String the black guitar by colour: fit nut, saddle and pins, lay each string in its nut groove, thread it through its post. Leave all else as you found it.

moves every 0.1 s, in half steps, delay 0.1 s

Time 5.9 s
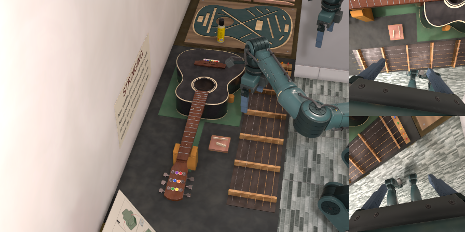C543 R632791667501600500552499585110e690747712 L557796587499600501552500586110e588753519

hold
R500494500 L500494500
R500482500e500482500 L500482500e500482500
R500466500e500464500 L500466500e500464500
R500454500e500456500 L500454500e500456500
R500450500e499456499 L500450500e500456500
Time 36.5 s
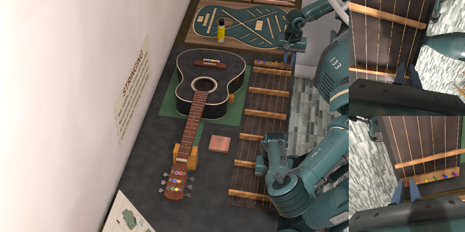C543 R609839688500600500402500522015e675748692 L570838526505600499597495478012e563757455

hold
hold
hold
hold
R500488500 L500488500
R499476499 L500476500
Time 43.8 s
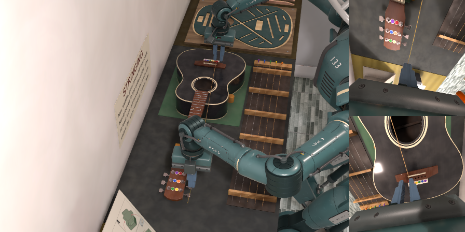C543 R535817670500600500403500523013e605744691 L504809508498600492598500482000e559743459

R500516500 L500500497
R500516500
R500518500
R500524500 L499500499
R500532500
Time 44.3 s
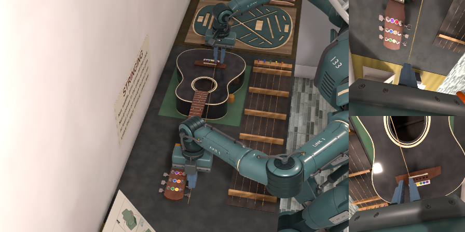C543 R536820670499600500403499523013e605745691 L505808507498600492598501482000e559743459

R503538500
R504544502
R501544501
hold
hold
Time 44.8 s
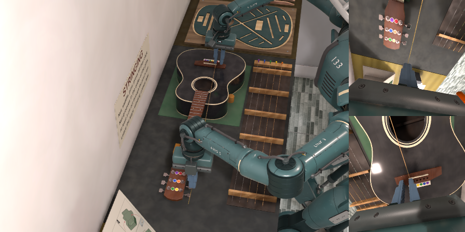C543 R536821670498600501403498524012e605746691 L505808507498600492598501482000e559743459

hold
hold
L494502503
L493502504
hold
hold
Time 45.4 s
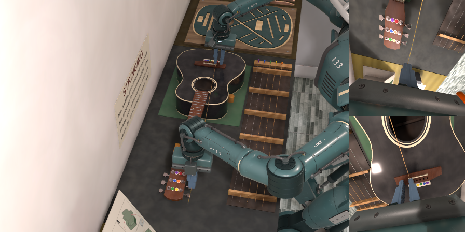C543 R536821670498600501403498524012e605746691 L504808507498600492598501482000e559743459

R501540499499500496503
R501530499
R500514500 L496502501
R497486494
R494456481496498498500 L497500500
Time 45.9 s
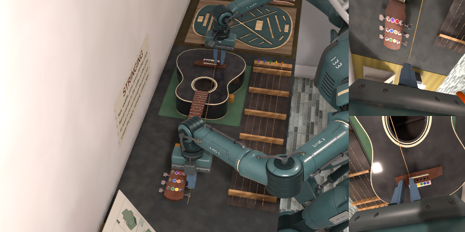C543 R536821670500600501403500524015e605746691 L504809507498600492598500482000e559743459

R488452446493498501500e488480492
R483472413489498502500e471486483
R479492397489498502500e464498478
R480498394489498502500e460502474
R481498393486498502500e456502470
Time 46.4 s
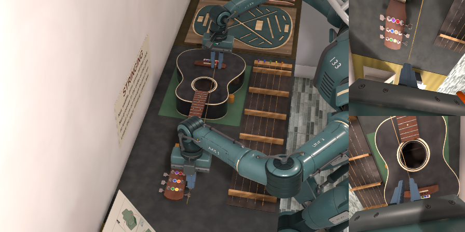C543 R532814651498600493403500522015e600743688 L504808507498600492598500482000e559743459

R480498394486498502500
R477498394489498502500
R480500394489498502500
R480498394487498504500
R481500396487498504500
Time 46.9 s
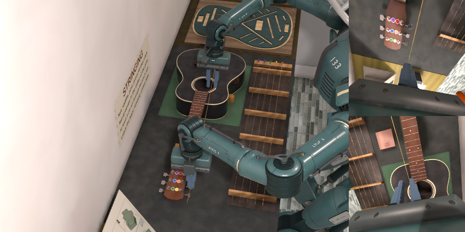C543 R526813622497598482402500520015e587745678 L504809507498600492598500482000e559743459

R478498396489498502500
R478498396489498502500
R480498394487498504500
R480498394487498504500
R478498396489500502500
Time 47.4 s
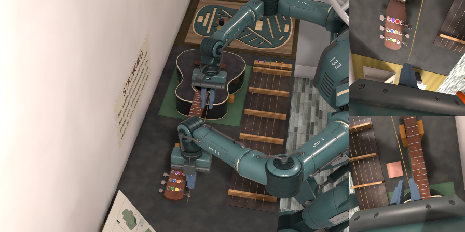C543 R520812593494595471402500519015e576748664 L504809507498600492598500482000e559743459

R479500397489500502500
R482498406489498502500
R486498419490498504500
R490500441493500504500
R493500466496500501500
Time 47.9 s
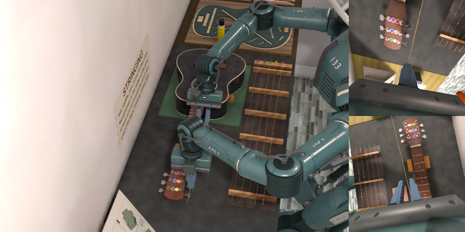C543 R515812568493592461402500518015e568751646 L504809507498600492598500482000e559743459

R495498486
hold
R500500500
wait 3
L501500499
L503500497
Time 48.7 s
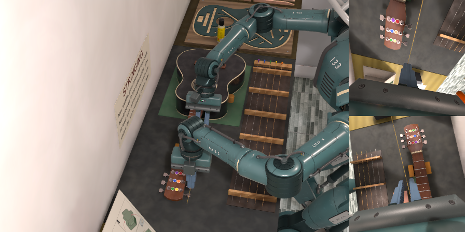C543 R515812565493592460402500518015e567752643 L504809507498600492598500482000e559743459

L503500497
hold
hold
hold
R501510499
R503520500
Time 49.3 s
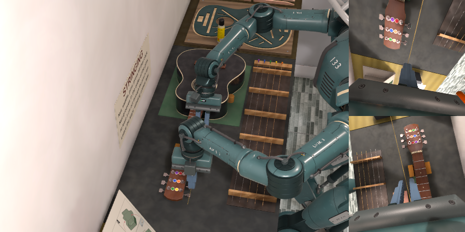C543 R515812565493592460402500518015e567752643 L504809506498600492598500482000e559743459

R501518499
R500510500
hold
hold
R500500500500500500485
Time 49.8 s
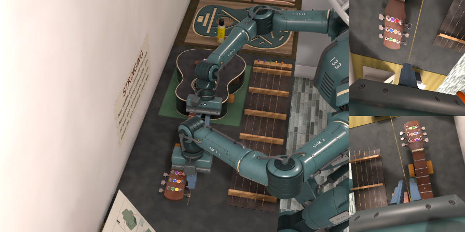C543 R515815564493591460402500518015e567754642 L504809506498600492598500482000e559743459

hold
hold
hold
hold
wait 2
R500500506503500500500 L500500506
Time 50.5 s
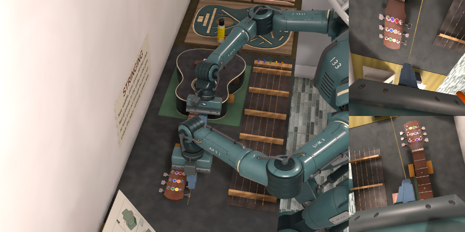C543 R515815564493591460402500518000e567754642 L504809506498600492598500482000e559743459

R498500513510498499500 L499500511503500500500
R496500522519496497500 L499502523507498499500
R496500531526496496500 L498502534509498498500
R494500535530496497500 L498502540510500496500
R494500538533496497500 L498502540511500498500
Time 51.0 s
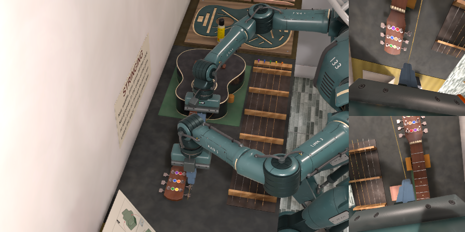C543 R514815569496596472401500515000e566751640 L504809511499600496599500483000e558744460

R494498538533494495500 L497504541513498499500e489498515
R494498544530494494500e493478471 L496504544513498499500
R491498559519498497500e503478506 L496504561516498497500
R488498576e508490541 L496504576523498495500
R486500586 L496506582523498495500
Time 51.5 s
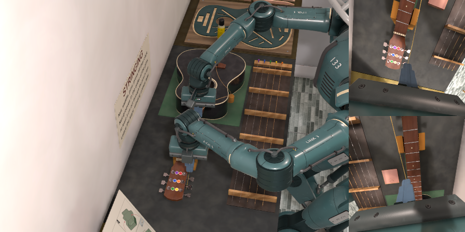C543 R513815581500600498401500511000e565745634 L503810524501600508599500484000e554744465

R486498583 L495506580523496495500
R488498582 L493508579524496497500
R486496580 L494506576524498497500
R488498570501500501500 L495506566520498495500
R490502558 L497508554516498497500
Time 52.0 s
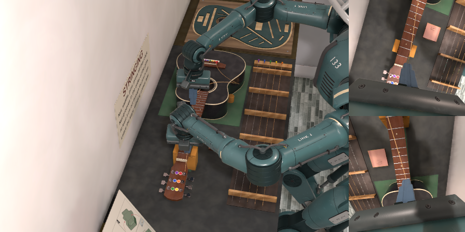C543 R509814604500600498401500511000e568744648 L502812546505595530599499487000e549749473

R495506537 L498514534
R499508520 L499518517503500500500
R500508506 L500516503
R499504496 L500512494
R498502489 L499508487
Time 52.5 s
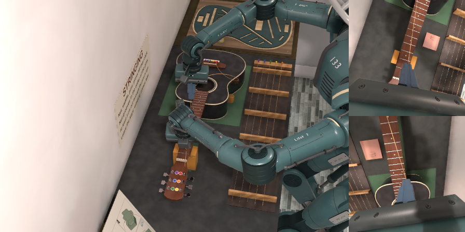C543 R508816613499600498401500511000e570745653 L502815554506593537599498487000e547753477

R499500487 L499506487
hold
L500500497
R500500500
hold
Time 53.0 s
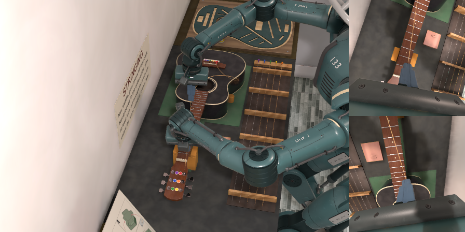C543 R508816611499600498401500511000e569745651 L502816553506593537599498487000e548754476

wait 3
R502500496 L499500496
R503500494 L499500493
R502500493 L499502493
L500502494
R499500496 L499502496
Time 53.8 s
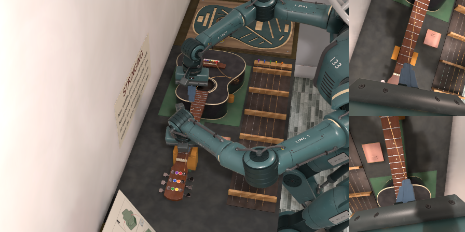C543 R508816609499600498401500511000e569745651 L501817551506593537599498487000e548754475

R499500496 L500502494
R499500493 L499502493
R499500493 L499502493
R499500493 L498504491503500500500
R500500492 L498504491
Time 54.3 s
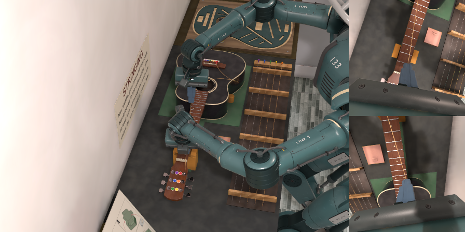C543 R508816608499600498401500511000e569745650 L501817550506593537599498487000e549754475

R500500494 L499502493501498499500
hold
L500500500500500500500
hold
R500500503 L500500503
R501500513 L502496511499500501500
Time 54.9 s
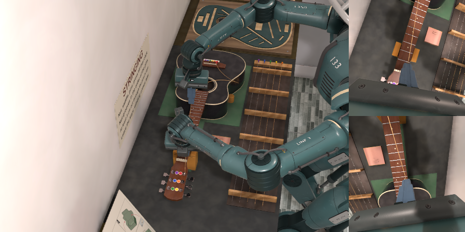C543 R507816607499600498401500511000e568745649 L501818549506592539599498488000e549755474

R502500523 L503492521497502500500
R503500524 L505490523497502500500
R503500519 L502494517
R501500504 L500498503
R497500494 L499502493
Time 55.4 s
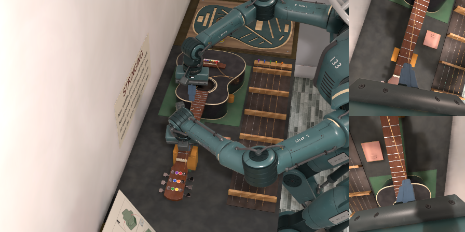C543 R508816611499600498401500511000e570745652 L502816553507593537599498487000e548754476

R499500493
L500502497
hold
hold
hold
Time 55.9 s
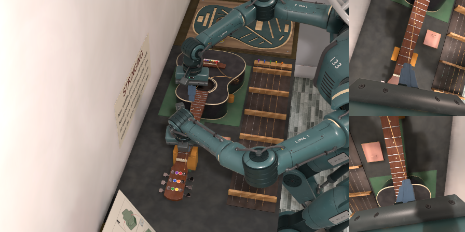C543 R508816610499600498401500511000e570745651 L501816552506593537599498487000e548754476

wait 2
R499500499 L500500497
L499502496
R499500496 L499502496e502492496
R500500494 L500502494
R500500494 L499502493
R500500494 L499502493
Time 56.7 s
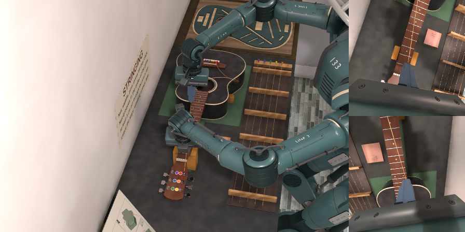C543 R508816610499600498401500511000e569746651 L501817552506593537599498487000e548753475

R497500494 L499502493
R499500493 L499502493
R499500493 L499504493
R499500493 L499504493503498500500
L497502494
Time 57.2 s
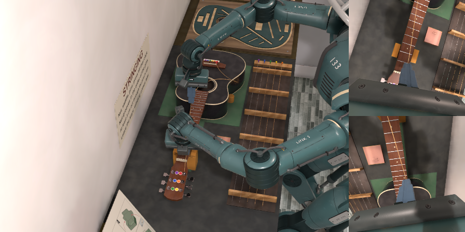C543 R507816607499600498401500511000e569746649 L501818549507593537599498487000e549754474

hold
R500500500
hold
L500500497501500499500
R499500493 L498502491507496499500
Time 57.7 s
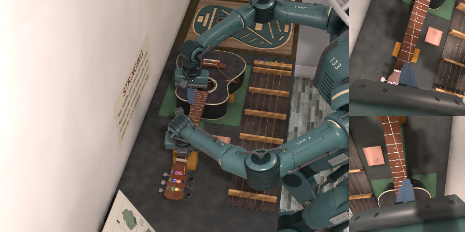C543 R507816607499600498401500511000e569746649 L501818549506592539599498488000e549754474

R499500484 L495506486513492496500
R499500482 L495506483517492495500
R498500483 L495506480517494498500
R498500483 L498506480510496499500
R498500483 L498506480503500500500
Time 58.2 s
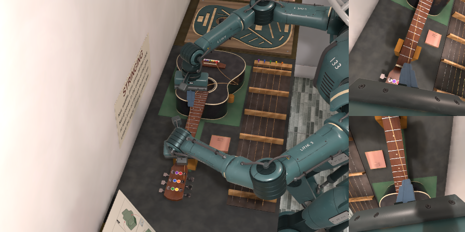C543 R507816602499600498401500511000e568746646 L500819545506586551600497493000e552757469

R498502486 L499508482500506500500
R498502486 L502508482500508503500
L502504487
R500500497 L500502494500502500500
R500500503
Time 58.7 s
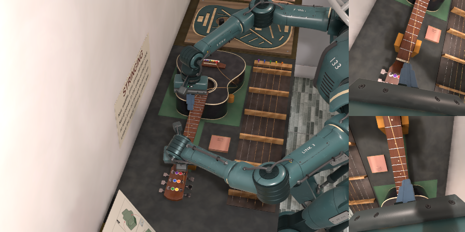C543 R507816599499600498401500511000e567746643 L500821541507586551599498489000e554758466

hold
hold
L499498499500500500510
L499498499500500500508
L500498497
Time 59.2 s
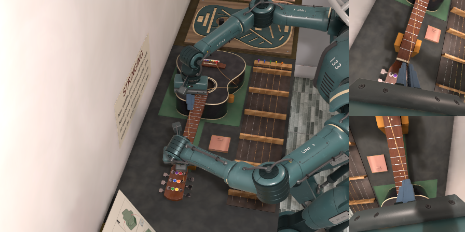C543 R506816599499600498401500511000e567746643 L500821541508586551599498489010e554759467

L500498497
L499500493
R500500497 L498502489
R499500487 L499494487
R500500476497502500500 L498482491497500500534
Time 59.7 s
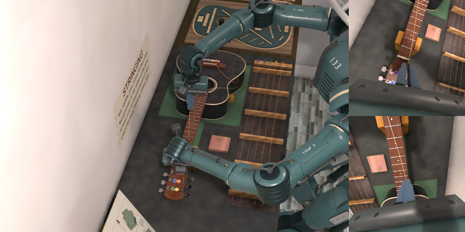C543 R506816599499600498401500511000e567746643 L499821538508586551599498489006e555758466

R500502465 L496478496489502502500
R499504457497502500500 L494482500478504506500
R499504452497502500500 L494488503471508507500e479468524
R499502452497504500500 L493488504470508506500
R499502455496504501500 L493486504467508505500
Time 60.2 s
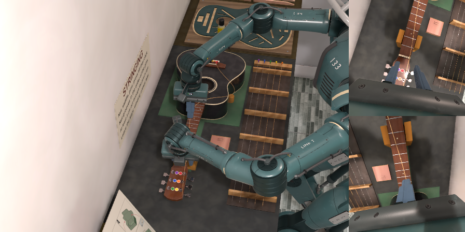C543 R506817588500600496401500513000e565748636 L498816538506593535599500485040e552753468

R499504455494504503500 L493486504466508507500
R499508452489506502500 L493488504469508507500
R498510450481508503500 L491488502469508507500
R498512450477510505500 L494490503476506506500
R499512452476510506500 L496492504483504505500
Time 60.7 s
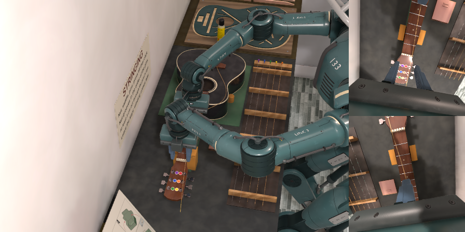C543 R506819575497599485402500519000e564750630 L496812539501600506598500478040e546747479

R499510460480508505500 L497496500489502502500
R499506469484506503500
R498502483 L500500500500500500500
R500502494497500500500
hold
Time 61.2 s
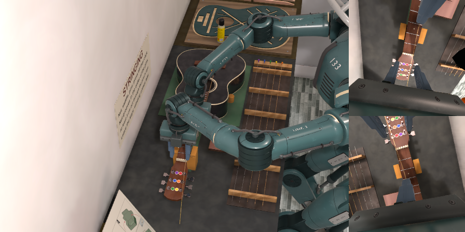C543 R506821567493596472403500525000e565754631 L496812539500600500597500477040e545745482

hold
hold
R500498500500500500510 L511500498500500500476
R500498500500500500508 L526500496
L544498492
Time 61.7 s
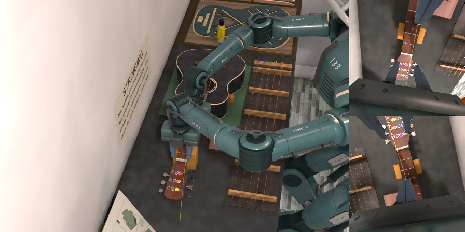C543 R506821566493596472403500525005e565755631 L498812539500600500597500477034e545745482

R500498497 L560500489
R498494491 L567500488e520488460
R496490487 L570500488
R500486497 L570498488
R505480514500500500514 L571500486501498499500
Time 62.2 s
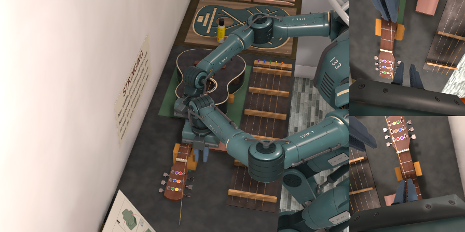C543 R505819565493596472403500525006e565754629 L514812536499600500597501477016e550744471

R515468538 L570500488
R528462555 L570504488
R546472572504500499500 L570510488499500499500
R560488581509500498500e525470590 L568516489
R567498585509498498500e535474592 L566522489
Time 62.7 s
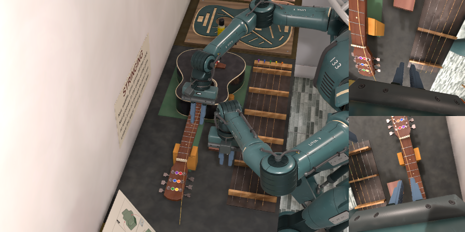C543 R513811578493596474403500525020e567748644 L534813532499600500597501477016e556745462

R570500585507498496500e540480585 L564528488
R570502585507500496500 L561534490
R570502585507500496500 L559540490
R570502585509500498500 L556542490e509512492
R570502585509498498500 L556544490
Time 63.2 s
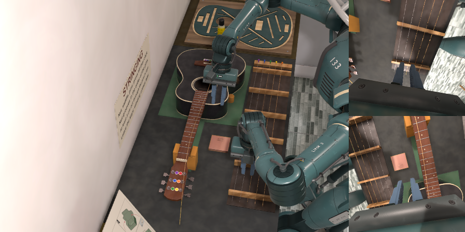C543 R530811599494598479403500525020e579742668 L549821530500600500597500478016e561749457

R570502585507498496500 L553542490
R568502587507500496500 L551540491
R568502587509500498500 L538530495
R568502584509498498500 L524520497
R568502584509498498500 L511510498
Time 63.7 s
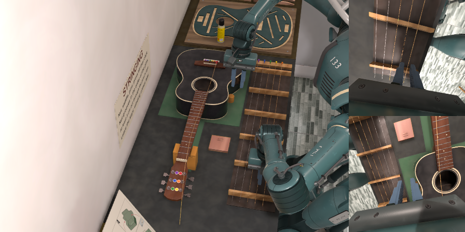C543 R551811625496599487403499524020e598741686 L563832527500600500597500477016e563753456

R568502584509500498500
R570502585507500496500
R567502585507498496500
R567502585509498498500
R568504584509500498500 L500500500
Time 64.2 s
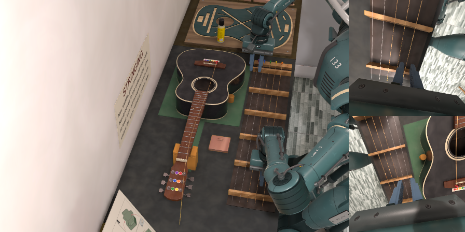C543 R570811648498600494403500523020e624742698 L564833527500600500597500477016e563754455

R568510584509500498500
R567520583509500498500
R561534579
R559544576
R556554573e577514481
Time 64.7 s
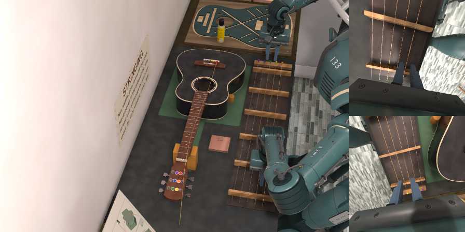C543 R586816668500600500403500523020e653746699 L564833527500600500597500477016e563754455

R553558571e565514479
R547556563e552512483
R540548556
R531536540 L500500500
R519522526
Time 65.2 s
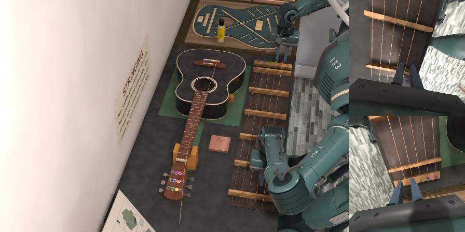C543 R601831687500600500403500522020e670749695 L564833527500600500597500477016e563755455

R508510512
hold
hold
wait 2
R500510500500500500496 L500510500500498500500
R500518500 L497518500
